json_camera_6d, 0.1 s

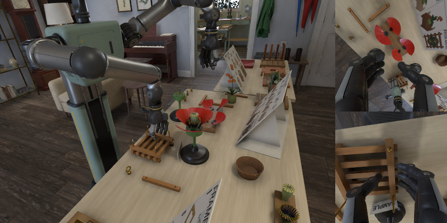R -46 112 969, 5 85 52, 47 -48 74, 35, tips 0 -30 144, 23 23 146, 0 23 146, -23 24 146. L 220 -240 1006, 7 87 48, 42 41 -81, 30, tips 0 25 145, 23 -23 147, 0 -23 147, -23 -23 147. Base. Camera 607, -7 -88 -48
{"right": {"position": [-0.046, 0.112, 0.969], "rotation": [-0.881, -0.209, 0.424, 0.470, -0.484, 0.738], "gripper": 0.035, "thumb": [0.000, -0.030, 0.144], "index": [0.023, 0.023, 0.146], "middle": [0.000, 0.023, 0.146], "ring": [-0.023, 0.024, 0.146]}, "left": {"position": [0.220, -0.240, 1.006], "rotation": [0.904, -0.261, 0.340, 0.423, 0.410, -0.808], "gripper": 0.030, "thumb": [0.000, 0.025, 0.145], "index": [0.023, -0.023, 0.147], "middle": [0.000, -0.023, 0.147], "ring": [-0.023, -0.023, 0.147]}, "base": [0.000, 0.000, 0.000]}

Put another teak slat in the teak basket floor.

{"right": {"position": [-0.049, 0.090, 0.954], "rotation": [-0.885, -0.206, 0.417, 0.462, -0.484, 0.743], "gripper": 0.034, "thumb": [0.000, -0.027, 0.144], "index": [0.023, 0.024, 0.146], "middle": [0.000, 0.023, 0.146], "ring": [-0.023, 0.023, 0.146]}, "left": {"position": [0.220, -0.240, 1.006], "rotation": [0.903, -0.261, 0.340, 0.423, 0.410, -0.808], "gripper": 0.030, "thumb": [0.000, 0.025, 0.145], "index": [0.023, -0.022, 0.147], "middle": [0.000, -0.022, 0.147], "ring": [-0.023, -0.023, 0.147]}, "base": [0.000, 0.000, 0.000]}
